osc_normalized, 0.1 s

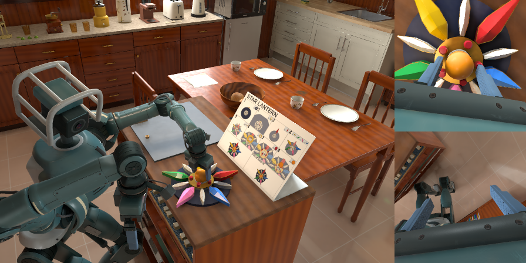R 330 -349 280, 0 0 -100, 0 -100 0, 110. L 495 100 63, 13 17 -98, 78 -63 0, 64. Base. Camera 470 -877 911, 0 83 -55, 100 1 2

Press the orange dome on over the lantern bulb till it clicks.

[0.000, 0.000, 0.000, 0.000, 0.000, 0.000, -1.00, 0.000, 0.005, 0.034, 0.000, 0.000, 0.000, -0.16, 0.000, 0.000, 0.000]
